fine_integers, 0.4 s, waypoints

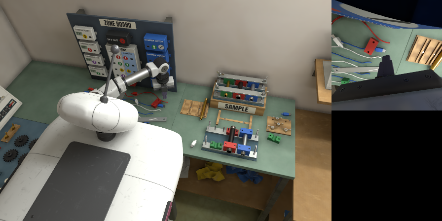R 769 54 940, 0 0 -100, 43 -90 0, 0. Base. Camera -185 -329 2034, 60 24 -76, 29 -95 -8
76904,5431,93969,-30644,-6895,-9,0,0,0,0

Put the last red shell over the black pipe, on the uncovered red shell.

76729,6356,92572,-29343,-12206,-597,35,1,-5,-1
